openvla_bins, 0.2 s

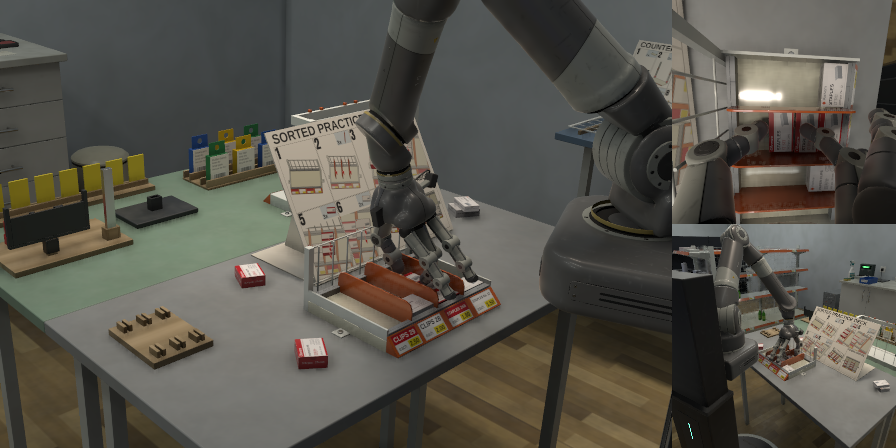R 135 80 1472, 19 86 47, 68 23 -70, 42, tips 0 -34 175, 30 113 166, 0 32 179, -30 113 166. Base. Camera 680, 3 -93 -37

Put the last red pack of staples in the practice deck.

128 128 128 128 128 128 72 128 128 128 128 128 128 128 128 128 128 128 128 128 128 128
